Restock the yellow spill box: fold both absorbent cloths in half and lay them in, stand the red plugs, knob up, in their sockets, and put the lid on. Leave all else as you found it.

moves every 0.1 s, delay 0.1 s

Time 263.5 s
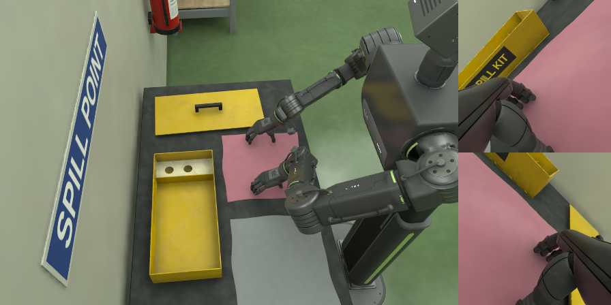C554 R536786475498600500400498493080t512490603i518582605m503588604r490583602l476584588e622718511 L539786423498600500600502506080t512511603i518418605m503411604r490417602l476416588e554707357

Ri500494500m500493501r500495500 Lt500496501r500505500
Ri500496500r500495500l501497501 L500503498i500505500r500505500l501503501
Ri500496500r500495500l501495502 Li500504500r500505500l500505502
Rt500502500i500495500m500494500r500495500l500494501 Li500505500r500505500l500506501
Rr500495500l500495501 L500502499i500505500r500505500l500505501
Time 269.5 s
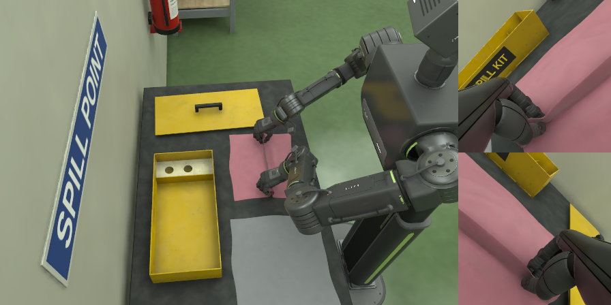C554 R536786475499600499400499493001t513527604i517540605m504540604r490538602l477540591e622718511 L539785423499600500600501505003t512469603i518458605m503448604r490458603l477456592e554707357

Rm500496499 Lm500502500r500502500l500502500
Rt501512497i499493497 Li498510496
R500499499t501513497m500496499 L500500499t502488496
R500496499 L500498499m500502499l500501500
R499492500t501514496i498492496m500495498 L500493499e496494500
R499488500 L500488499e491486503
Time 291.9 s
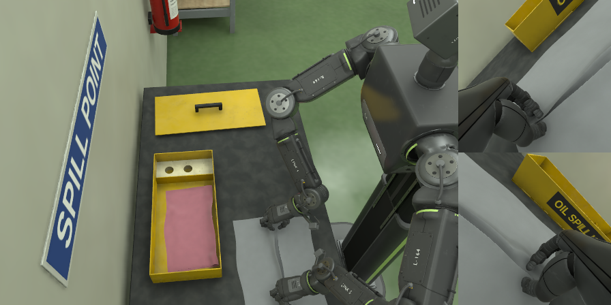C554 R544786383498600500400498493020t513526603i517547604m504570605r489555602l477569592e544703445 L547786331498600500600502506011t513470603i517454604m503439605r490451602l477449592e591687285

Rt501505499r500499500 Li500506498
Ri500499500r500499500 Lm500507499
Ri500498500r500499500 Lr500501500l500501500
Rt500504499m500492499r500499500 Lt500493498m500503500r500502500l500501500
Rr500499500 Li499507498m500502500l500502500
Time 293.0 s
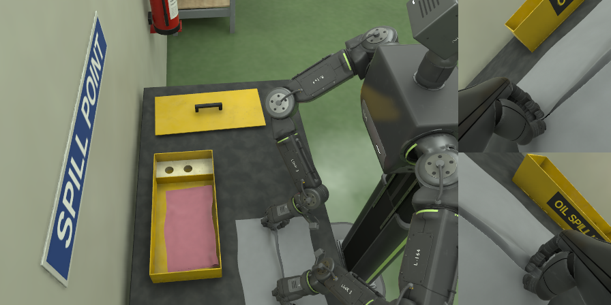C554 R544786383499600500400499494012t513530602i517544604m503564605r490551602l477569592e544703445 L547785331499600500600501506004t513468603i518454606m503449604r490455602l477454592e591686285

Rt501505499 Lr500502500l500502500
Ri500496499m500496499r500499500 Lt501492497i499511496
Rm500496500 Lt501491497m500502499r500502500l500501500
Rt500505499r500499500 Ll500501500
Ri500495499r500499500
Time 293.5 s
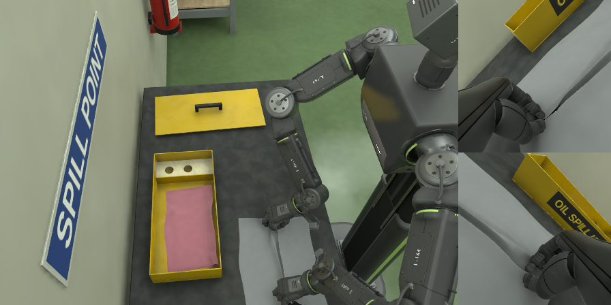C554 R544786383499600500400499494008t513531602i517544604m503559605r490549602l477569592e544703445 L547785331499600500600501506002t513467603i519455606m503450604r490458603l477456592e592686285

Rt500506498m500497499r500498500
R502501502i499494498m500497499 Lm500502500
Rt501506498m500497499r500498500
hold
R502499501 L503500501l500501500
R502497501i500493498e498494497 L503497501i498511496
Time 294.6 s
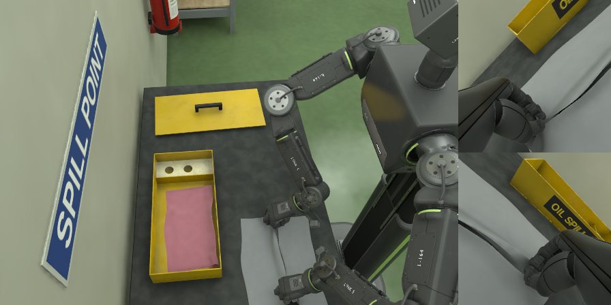C554 R544782383499600500400499493001t513534602i517541604m503555604r490546602l477569592e542698443 L547781331499600500600501507000t512466603i518457606m503451604r490459603l477458592e592684284

R501486502t501506498m500498500r500498500e494483493 L501487501
R501490501t500495502i500500501m500500501l500498500e496488495 L501491500
Rt500498502i500497499m500497501r500495500l500495500 L501495501
Rm500496501
Rt500502501m500495500r500495500l500495500
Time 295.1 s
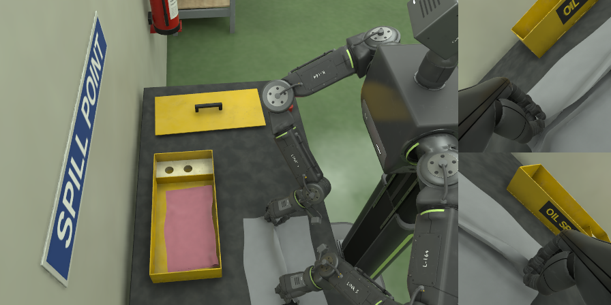C554 R544777383499600500400499494002t512531604i518540605m503551605r489541602l477565592e539691440 L548777331499600500600501507000t512466602i518457606m503451604r490459603l477458592e595682283

Rt501504500m500495500l500495500
Rt501505500m500494500l500495500
Rt501506500m500495500l500495500
Rt501506500m500494500l500495500
Rt501508499i499499500m500494499l500495500
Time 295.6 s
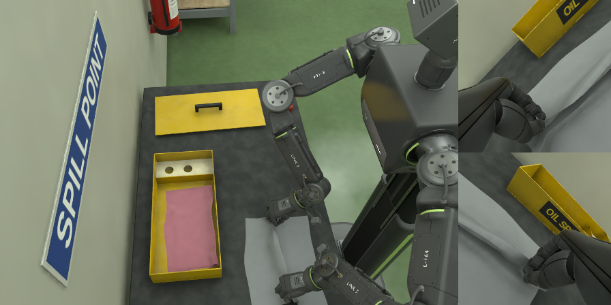C554 R544777383499600500400499494000t512534606i518541605m503545606r490538602l476558592e539691440 L547777331499600500600501507000t512466602i518457606m503451604r490459603l477458592e595681283

Ri499501500m500493499l500495500
Rt501510497i499496499m500496498l500491500
Rt501516495i499492497m501494497l500487500
Rt502520493i499490496m501493496l501488500
hold
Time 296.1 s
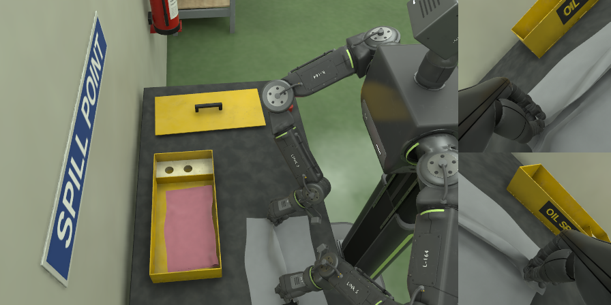C554 R544777383499600500400499493000t512536605i518541605m503543607r490538602l476545592e539691440 L547777331499600500600501507000t512466602i518457606m503451604r490459603l477458592e595682283

hold
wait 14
R501500501t502515494i499494497m501494497r500502500l499501500 L501500501t501493498i499508497r500499500l500499500
R501501501t501503498i500503500m501503498r499510501l498508501 L501501501t501501500i499499499m500497500r499493500l500496500
Rt501489500i499512501m501510499r499517501l498518501 L501502501t500510502i499489500m500492501r499486500l499485501
R501501501t501484499i499515500m501513499r499517500l500517500 Lt500513502i499487500m500491501r500485500l500484500
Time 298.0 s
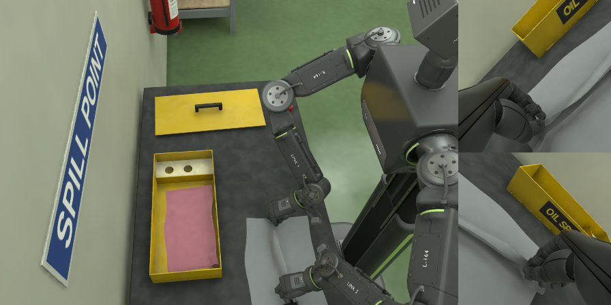C554 R544777383499600500400499494000t512538605i519542605m503544606r489541602l476542592e539691440 L547778331499600500600501507000t512466603i519456606m503451604r490458603l477457592e595682283

Rt501483500i500514500m500512499r501511500 L501500501t500511502i500488500
R501499501t500490499i499508499r501506499 L501498501r500495500l501495499
R501496501t500496500i499503500m500502500l501502499 L501496501t500502500
R501493501r500501500 L501493501
R501490501i500499500e497490497 L501490501
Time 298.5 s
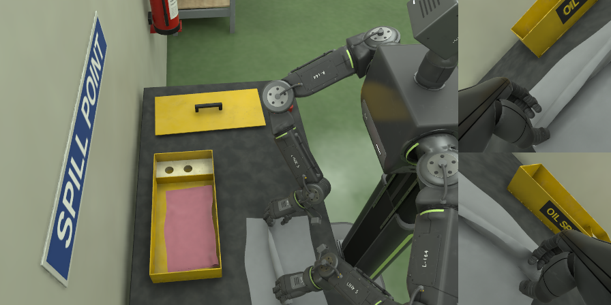C554 R544777383499600500400499493025t513521604i518558605m503559605r490558602l476559592e539691440 L547778331499600500600501507024t513479605i518442605m503442605r489443603l477441592e595682283

R501488501m500499500e496485495 L501487501
R501488501e496484494 L501487501
R501489501e496485495 L501489501
R501492501 L501492501
hold
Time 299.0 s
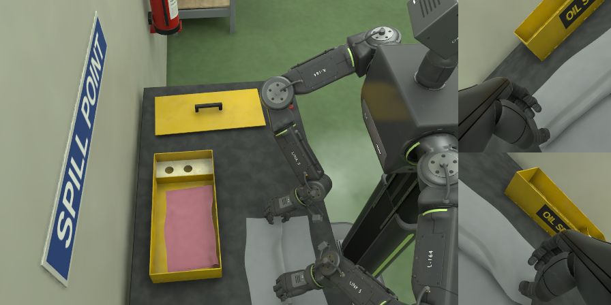C554 R544773383499600500400499493025t513520604i517557605m503558605r489558602l477560591e538686439 L548773331499600500600501507024t512479605i518442605m503442605r489442603l477441592e597679282

hold
hold
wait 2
R494502500500500501500t500503500i500498500m500497500r500497500l500497500e500504505 L495502501500500501500t500497500i500503500m500503500r500504500l500503500
R487504500499499503500t500505500i500496500m500495500r500495500l500495500e501511510 L489504501500499503500t500494500i500505500m500505500r500506500l500505500
R477508499499499505500i500496500m500495500r500495500l500495500e503519515 L479507500500499505500i500505500m500505500l500505500
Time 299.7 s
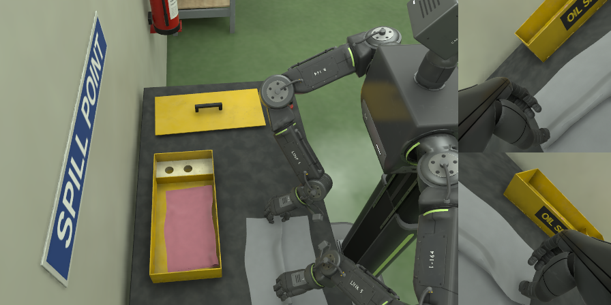C554 R544772383499600500400499493023t513521604i517557605m503557605r489557602l477559591e538685439 L547772330499600500600501507023t512479605i518443605m503443605r489443603l477441592e597679282

R470511499499498506500i500498500m500499500e504523518 L472509499499498506500t500497499i500502499m500501499
R467514498499498507500t500504499i500498500m500499500l500498500e507525515 L469513499499498507500t501492498i500504499m500502499
R469516499499498508500t500501500m500499500r500499500e509526512 L472516499499498508500t500499500i500501500m500501500
R477519499499499508500t500503500e512529509 L479518499499499507500t500495499i500503500m500502500
R485520500499500507500t500507498i500496499m500497499e513529507 L486519500499500506500t501492498i499505499m500503500
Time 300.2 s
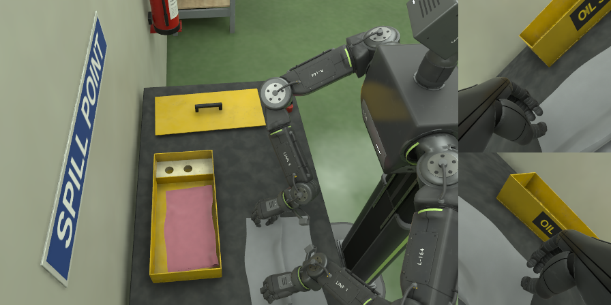C554 R531777382491600499401491491013t513527604i517553605m503553605r489552602l477554591e540694445 L536777330491600499599509509009t513470603i518449605m503448605r489448603l477446592e590683285

R493517501t500501500i500499500m500499500e512524505 L494517500500500504500t500503501i500500501m500500501
R498513501t499498500e510518504 L498512501i500498501
Re506511503 L500506501
hold
hold
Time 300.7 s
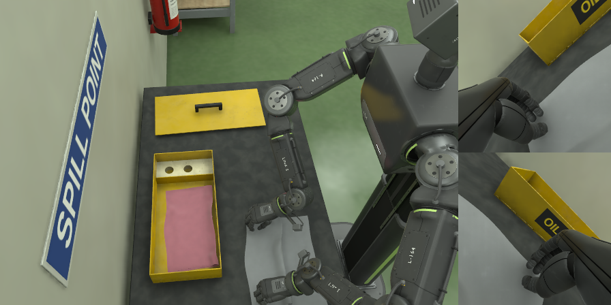C554 R527784381486599499401485491011t513528604i517551605m503551605r489552602l477554591e544703447 L532784329485599499598515509011t513472604i518449606m503448606r489448603l477446592e587688288

hold
R501501501 L501501500
R501503501 L501502500
R501504501 L501503501
R501503501 L501503501
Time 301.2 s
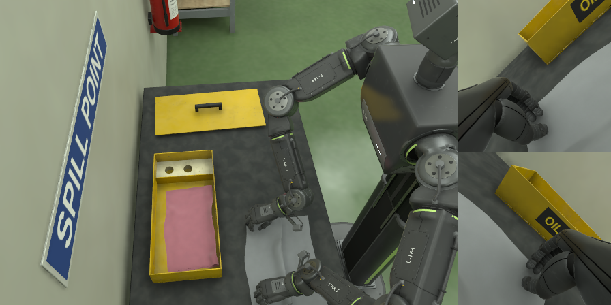C554 R527785381485599498401485491012t512527604i517551605m503551605r489552602l477554591e544703447 L532785329485599499598515509012t513473605i518449606m503448606r489448603l477446592e587689288

R500502501
L501501501
Rt500500501
hold
Lt500501500
Rt501500500
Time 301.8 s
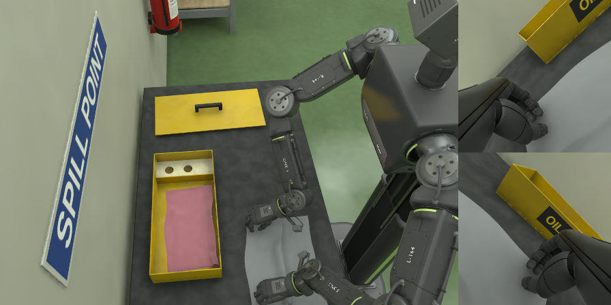C554 R527785381485599498401485491011t512527605i517551605m503551605r489552602l477554591e545704447 L532785329485599499598515509011t513472604i518449606m503448606r489448603l477446592e587689288

R499501501500500501500 L499501501499500501500
R497500501 L498501500
R494500501500500503500 L495500500499500502500
R490500500500500504500 L491500500500500504500
R486500500500500505500 L487500499500500505500
R481499499499500506500 L484499499500500506500
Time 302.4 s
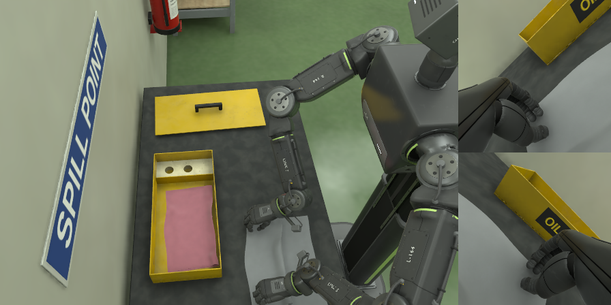C554 R526785381483599498402483491013t513525605i517551605m503551605r489552602l477554591e545704447 L531785329483599498598517509014t512475605i518449606m503448606r489448603l477446592e587690289

R479498499499500507500t501503500 L482499499499500507500t500496500
R478497499499500508500 L482498500499500508500
R479497499499500508500t500503499 L483497499499500508500
R480496499499500508500t500500499 L483496499499500508500t500499500
R482496499499500507500 L485496500499500507500
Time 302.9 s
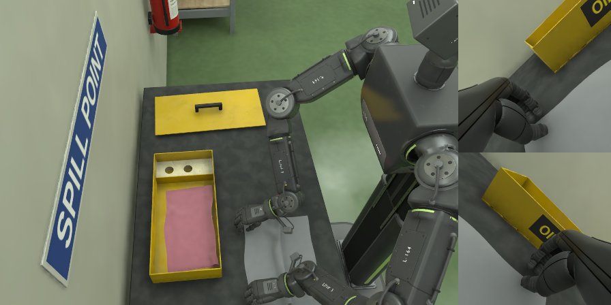C554 R517784381474597498404474491011t513528605i517551605m503551605r489552602l477554591e545704446 L523784329474597498596526509011t512473605i518449606m503448606r489448603l477446592e585692290

R484497499499500506500 L487497500499500507500
R486499500499500505500 L488499500
R489500500500500504500 L490500500500500504500
R493501501500500503500
R497500501 L498500501500500502500
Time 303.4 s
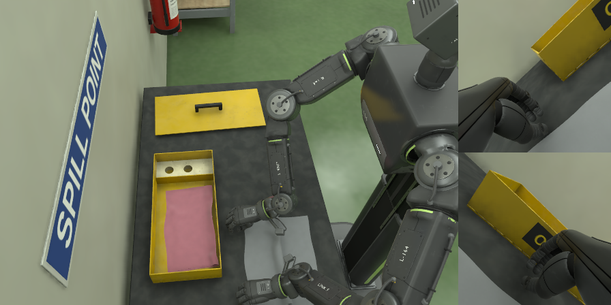C554 R510783380466594497406466492012t513527604i517551605m503551605r489552602l477554591e546705444 L517784328466594497594534508011t512472605i518449606m503448606r489448603l477446592e584694292

hold
hold
hold
R505496501500500499500 L502496501500500499500
R510493502500499498500e499500507 L505492501500500498500
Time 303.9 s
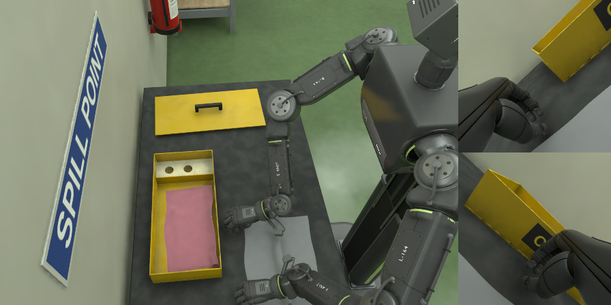C554 R509784380465594497407465492012t513527604i517551605m503551605r489552602l477554591e546705444 L516784328465594497593535508011t512472605i518449606m503448606r489448603l477446592e584694292

R518490503500499496500e499502514 L511488502500500496500
R525489504500499494500e501507518 L518488503500500494500
R533492504501500492500e504511518 L527491503500499491500
R538496504501500491500e505510514 L534497504501500490500
R536503504501500491500e505508507 L534502504501500491500
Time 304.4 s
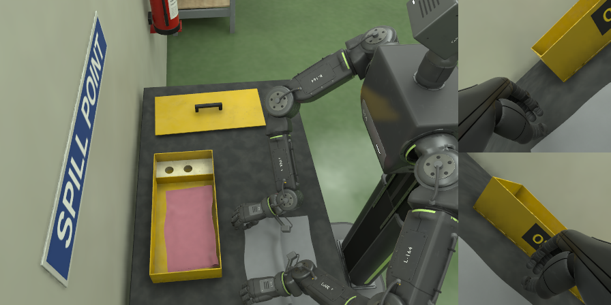C554 R518780381472596497404472491012t513527604i517551605m503551605r489552602l477554591e546707451 L523780329472596497596528509011t512472605i518449606m503448606r489448603l477446592e587690288

R530507503500500493500e501501499 L530506503501500493500
R520509503e500499496 L520508503
R512508502 L512508502500500498500
R505505502
L503503501
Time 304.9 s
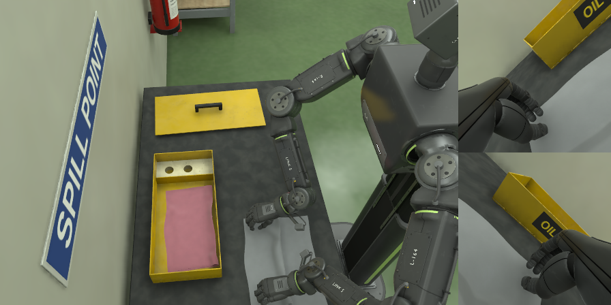C554 R528783382480598497403479491012t513527604i517551605m503551605r489552602l477554591e547708450 L532783329480598498597520509011t512472605i518449606m503448606r489448603l477446592e590690287

hold
hold
hold
R501501501 L500501501
R501503501 L500503501
R501505501 L501504501
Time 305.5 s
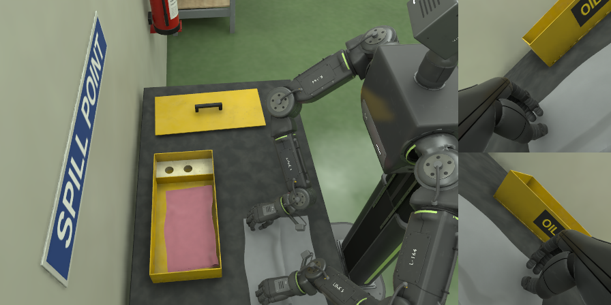C554 R528784382480598498403480491012t513527604i517551605m503551605r489552602l477554591e547708450 L533784329480598498598520509011t512472605i518449606m503448606r489448603l477446592e590690288

R501505501 L501504501
hold
R500502500t500500501 L500502501
R498501500
R497501500t499499501 L498502500t501502500
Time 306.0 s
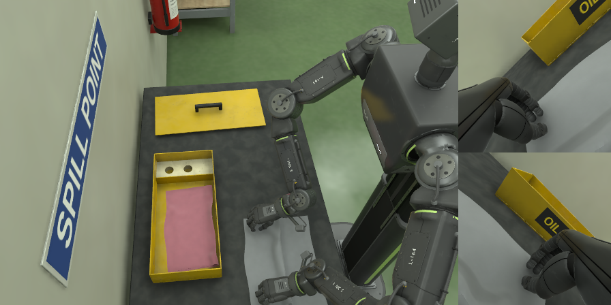C554 R528785382480598497403480491011t513528604i517551605m503551605r489552602l477554591e548709450 L533785330480598498598520509010t512472605i518449606m503448606r489448603l477446592e589691288

R495502501 L496502500
R494502501 L494502500
R492502501 L493502500
R491503501t501501500 L492502499
R490503501t501503500 L490502499
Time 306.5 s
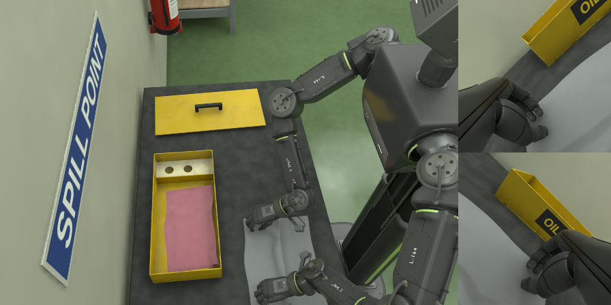C554 R527785381480598497402480491015t512524605i517551605m503551605r489552602l477554591e548709450 L532785330480598498598520509015t512476605i518449606m503448606r489448603l477446592e588691288

R489503501 L489503499t502496499
R488504501t502508499 L489503499t502494499
R488505501t502510498 L489504499t502491499
R490505501t502512497 L491504500t502489498
Rt502513497 Lt502491498
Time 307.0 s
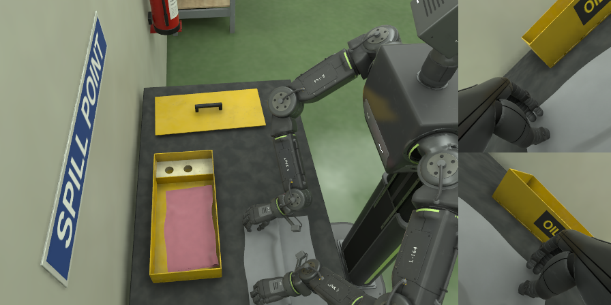C554 R525784381481598497402480491019t512520606i517551605m503551605r489552602l477554591e547708450 L529784329480598498598520509016t513477605i518449606m503448606r489448603l477446592e587691289

Rt502511497
Rt501507498 Lt501496499
hold
Rt501500500 Lt500499501
Rt501499501 Lt500500501
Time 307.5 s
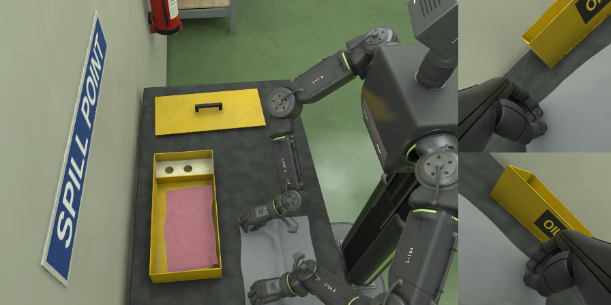C554 R522786381480598498402480491005t513533603i517551605m503551605r489552602l477554591e547708450 L527785329480598498598520509008t514469603i518449606m503448606r489448603l477446592e587692289

Rt500497501 Lt500501501
Rt500496501 Lt500502501
R500500500t500495501 L500502500
R499501500t500494502 L499502500t499503501
R498501500t500494502 L498503500t499504501
R496501500t500493502 L496503500t499504500
R494502500t500493502 L494503500t499504500
R492502500t500492502 L492503499t499504500
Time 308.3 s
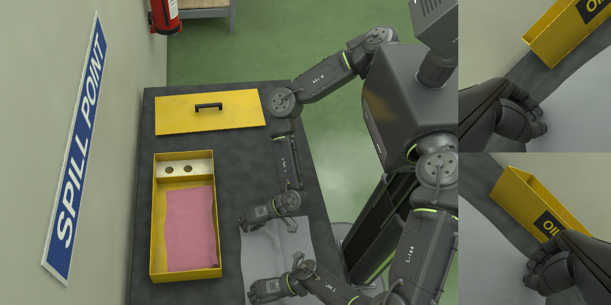C554 R522785381480598497403480491008t513531604i517551605m503551605r489552602l477554591e547708449 L527785329480598498598520509010t513471604i518449606m503448606r489448603l477446592e587692289

R490503500 L491503499
R489503501 L490503498
R489504501e498497496 L490504498e492501504
R488505501e499498496 L489504498t500496500
R487505500t501502500 L488505498t500493500
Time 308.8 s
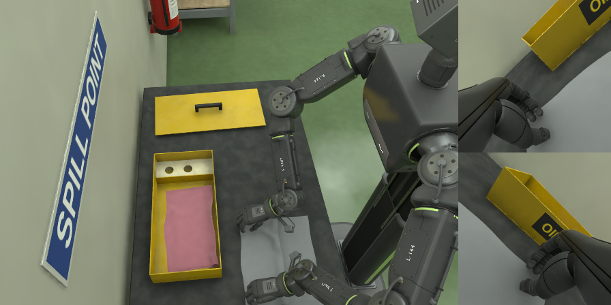C554 R519784381480598497402480491017t512522606i517551605m503551605r489552602l477554591e547707449 L525784329480598498598520509018t512480605i518449606m503448606r489448603l477446592e585691290

R486506500t501505499 L487506498t500490499
R485506500t501509499 L487506498t501486499
R485507500t501513498 L486507497t501483498
R484507500t502517498 L485507497t501479497
R483507500t502520497 L484507497t502475495
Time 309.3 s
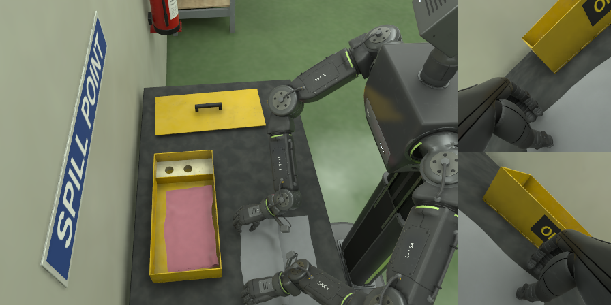C554 R517784380481598497402481491025t512513606i517551605m503551605r489552602l477554591e546706448 L522784329481598498598519509026t512488607i518449606m503448606r489448603l477446592e583691291

R484506500t503519496 L485507498t502476494
R486505500t503516496 L487505499t502489497
R487505501t502511497 L491501499t500501501
R490502502t502504499 L493499501t500508502
Rt501499501 L495500501t499508502
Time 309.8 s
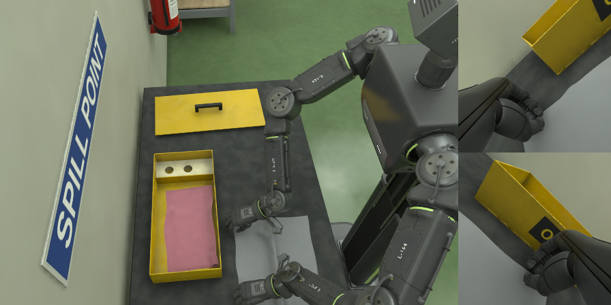C554 R511786380481598498402481491006t512533603i517551605m503551605r489552602l477554591e546706447 L516786328481598498598520509004t513465603i518449606m503448606r489448603l477446592e581692292

R497500500t501497501 Lt500507502
R498501500t500497501 Lt500506502
Rt500497501 Lt500506501
Rt501496501
Lt501506501
R501501501t501489501i500506500m500506500r500506500l500506500 L502502500t501512501i500495500m500495500r500495500l500496500
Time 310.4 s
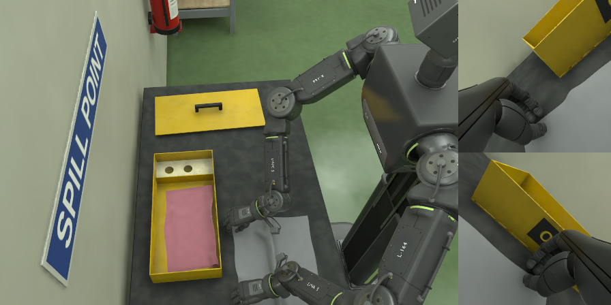C554 R509785380480598498403480491008t513530603i517551605m503551605r489552602l477554591e546706447 L515785328480598498598520509010t512471604i518449606m503448606r489448603l477446592e580692293

R503499501t501481501i500512500m500512500r500509500l500511500 L503500500t501519501i500489500m500490500r501491500l500491500
R507495501501500500500t501473500i500516500m500515500r500514500l500514500 L506496501500500499500t501527500i500485500m500486500r501487500l500487500
R513490502501500499500t501470500i500512500m500512500r500511500l501510500 L511492502t501531500i500487500m500487500r500490500l501489500
R520486502501500498500t500473499i500507500r500508500e494493505 L518488502500500498500t500529498r500491499l501493500
R525483503500500497500t500482498r500504500l500504500e493491507 L524484502500500497500t500520497l500495500
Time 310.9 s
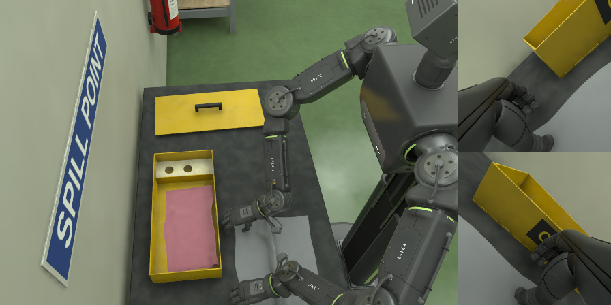C554 R511784380481598498402481491049t514506604i518568605m503567605r489567602l477568592e546706448 L516784328481598498598519509049t514494604i518433606m503433606r490435603l477432592e581691292

R529483504500500495500t499502501 L528483503500500495500t499500500r500497500
R532487504501500493500t499511502 L532486504501500493500t499488502
R535491504501500491500t499513502 L535491504501500492500t499486502
R537495504501500491500 L537496504501500491500t500490501e512490491
R537499504501500491500 L537500504501500491500e509491493
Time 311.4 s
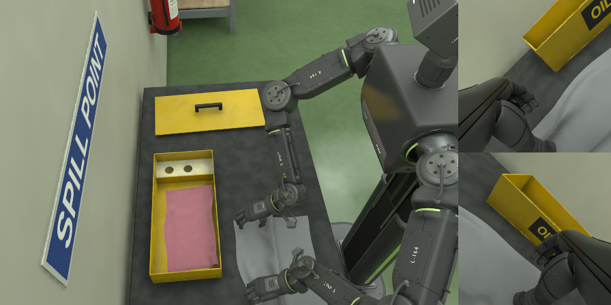C554 R524778381489599499401489491049t513507605i518569605m503569605r489569602l477572592e544703451 L529778329489599499599511509050t513494604i518431606m503431606r490431602l477428592e587686287

R534503504501500492500e501502500 L533503504501500492500
R526505504501500494500e500500497 L527505503501500493500
R518507503500500496500e500500496 L519506503
R511506502500500497500 L511506502
hold
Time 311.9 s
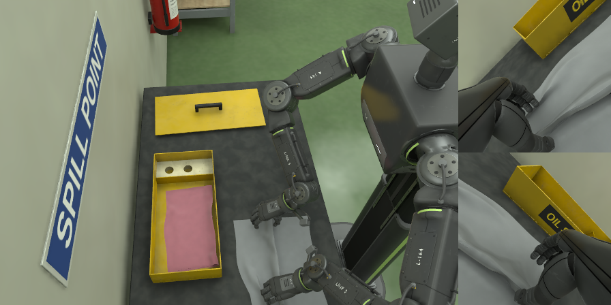C554 R536780382498600500400498491047t513509605i518569605m503569605r489569602l477572592e544704452 L541780330498600500600502510047t513491604i518431606m503431606r490431602l477428592e591684285

R503501501
hold
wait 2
R501505501 L501504501499500501500
R502510501 L502508502499501502500
R502512501 L502511502
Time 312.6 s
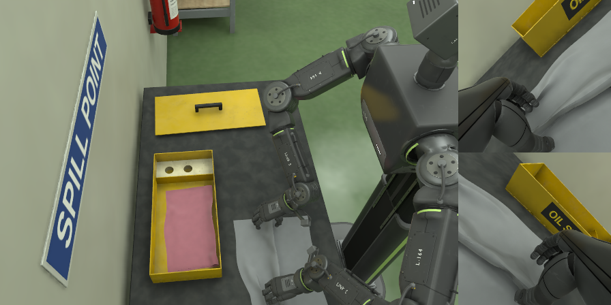C554 R537781382499600500400499491047t513509605i518569605m503569605r489569602l477572592e545705452 L542782330498600500600502509047t513491604i518431606m503431606r490431602l477428592e590685285

R501511501 L502510502
R501508501 L501508501
R501506501 L501506501
R501504501
L501502501
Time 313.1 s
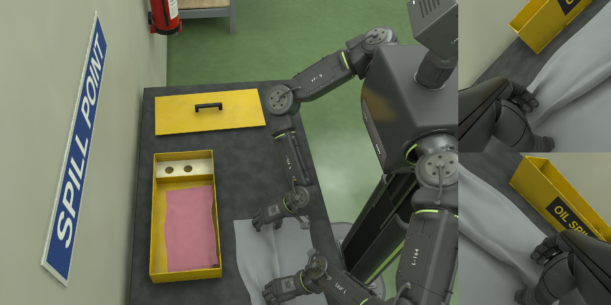C554 R537785382499600500400499491047t513509605i518569605m503569605r489569602l477572592e546707451 L542785330497600499600503509047t513491604i518431606m503431606r490431602l477428592e590687286

hold
R500501501
hold
hold
R501500501 L500500501500500500500
hold
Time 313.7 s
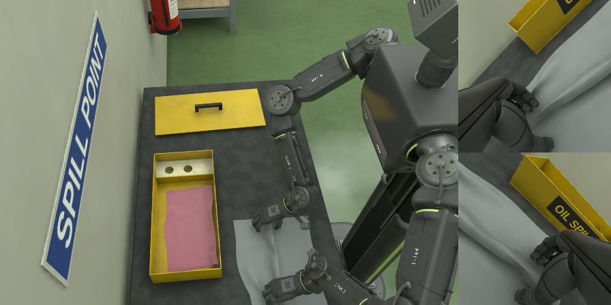C554 R537786382499600500400499491047t513509605i518569605m503569605r489569602l477572592e546707451 L542785330498600499600502509047t512490604i518431606m503431606r490431602l477428592e590687286

hold
hold
Rt500500499 L501499501
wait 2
R501499501
Rt500497500i500503500m500504500r500504500l500503500 Lt501503501i500496500m500497500r500496500l500497500
R500500501t500491501i500509500m500510500r500509500l501506499 L501500501t501510500i500491499m500491499r500491500l500492498
R500501501t500486501i500514500m500515500r500513500l501509497 L502501501t501518499i500486500m500486500r500487500l500489496
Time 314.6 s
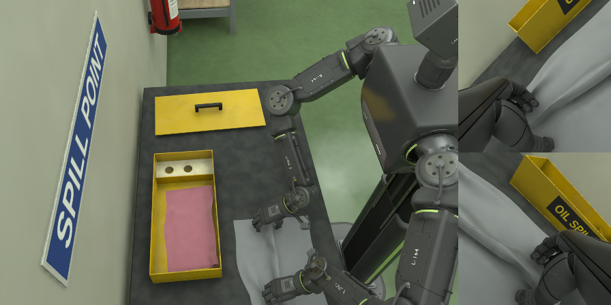C554 R537786382499600500400499491048t512509604i518570605m503570605r489570602l476573592e546707451 L542785330498600500600502509048t512491605i518430606m503430606r490430602l477427592e590687286

Rt500484499i500516499m500517500r500516500l500511495 Lt501524496i500487500m500483500r500486500l500489495
Rt500484497m500516499l499510495 Lt501523494l500491496
Rt501486496i500505499m500512499r500507499l500505497 Lt501517493i500495499r500493499
Rm500509499 Lt500503498i500497499
Rt500499500m500505499 Lt499494502
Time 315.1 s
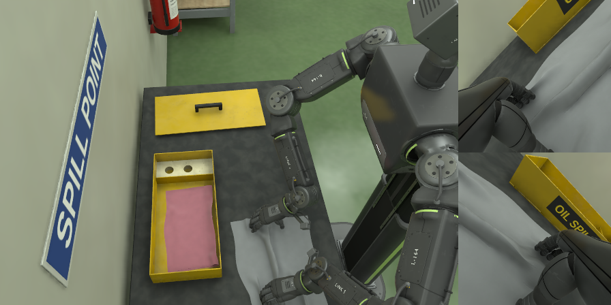C554 R537786382499600500400499491080t512489603i518589604m503591605r489589602l477586586e546708451 L542786330498600500600502509080t514518600i518413605m503412606r489412602l477414587e590688286

Rt500503501m500502499 L500500501t501492504r500499500
Rm500497500l500500501 L500500501t501494503
R501500501m500495501 L500500501500500499500
R501500501500500501500m500495501 Lt498498501m501498500
Rl499501499
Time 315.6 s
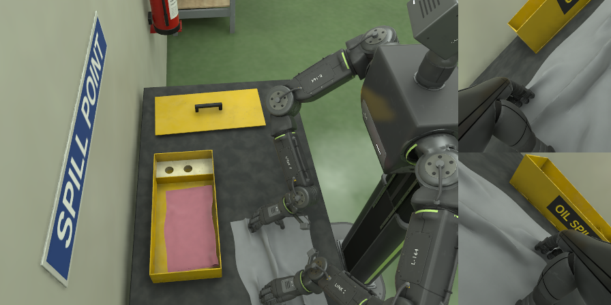C554 R537786382499600500400499491080t513489603i518589604m503592605r489590602l477586587e546708451 L542786330498600500600502509080t514512603i518412604m503411606r489410602l477413586e590687286

Rm500497501 Lm501498499
Rm500497501 L501501501
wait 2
R501501501t499501501m500497501
Lt501500500
Rm500496500
